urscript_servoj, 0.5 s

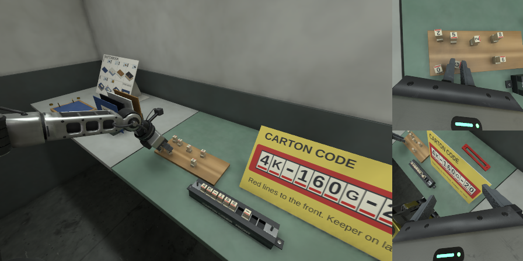R joints 72 73 -40 106 -75 86 -15, 447 -291 314, 40 47 -79, 77 -64 0, 110. L joints 69 76 -86 94 -93 39 -6, 515 387 53, 53 -23 -82, -39 -92 0, 14. Torso joints 403. Base. Head 29 34. Camera 118 43 476, 73 40 -56, 48 -88 0
servoj([1.2551, 1.2675, -0.6950, 1.8531, -1.3071, 1.5060, -0.2598]) # right
rq_move(0) # right
servoj([1.2022, 1.3196, -1.4985, 1.6402, -1.6192, 0.6827, -0.1004]) # left
rq_move(222) # left
set_torso([0.403])
set_base([0.000, 0.000, 0.0000])
set_head([0.4986, 0.5882])

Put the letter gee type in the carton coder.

servoj([1.2683, 1.3419, -1.4117, 1.7745, -1.4848, 0.8587, -0.3083]) # left
rq_move(232) # left
set_base([0.000, 0.000, 0.0002])
